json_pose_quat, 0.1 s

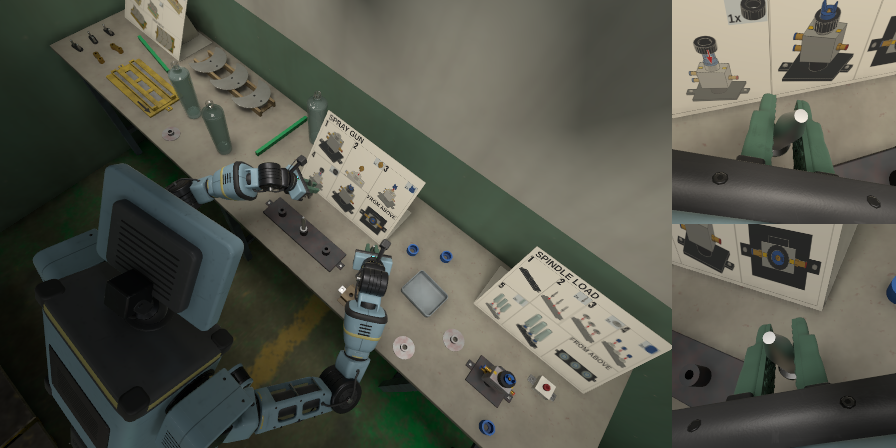R 700 -217 137, 62 42 -67, 55 -83 -1, 15. L 731 78 131, 64 -28 -71, -39 -92 1, 15. Base. Camera 258 -370 1190, 36 25 -90, 68 -73 7
{"right": {"position": [0.700, -0.217, 0.137], "rotation": [0.121, -0.874, -0.262, -0.390], "gripper": 0.015}, "left": {"position": [0.731, 0.078, 0.131], "rotation": [0.080, 0.907, -0.182, 0.372], "gripper": 0.015}, "base": [0.000, 0.000, 0.000]}

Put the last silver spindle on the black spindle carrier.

{"right": {"position": [0.698, -0.219, 0.139], "rotation": [0.121, -0.873, -0.262, -0.393], "gripper": 0.000}, "left": {"position": [0.729, 0.076, 0.133], "rotation": [0.078, 0.907, -0.183, 0.372], "gripper": 0.000}, "base": [0.010, 0.010, 0.030]}
